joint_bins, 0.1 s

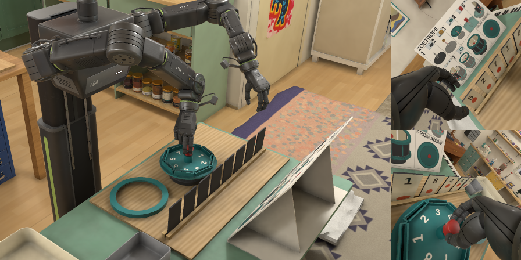R joints 115 -9 -130 94 99 -80 153, 470 3 112, 1 0 -100, 47 -88 0, 24, tips 11 20 104, 20 56 105, 5 57 105, -9 36 47, -18 35 43. L joints 109 60 -111 108 75 -52 40, 557 242 196, 0 0 -100, -97 25 0, 40, tips 13 -13 105, 20 -65 106, 5 -65 106, -9 -34 55, -18 -33 50. Torso joints 758. Base. Camera 1185 -995 943, -48 70 -53, 81 59 4

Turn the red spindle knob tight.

130 125 126 127 131 130 129 83 128 126 128 128 129 128 128 129 128 128 128 128 128 128 128 128 128 128 128 128 128 128 125 128 128 128 128 128 128 128 128 128 128 128 128 128 128 128 128 128 128 128
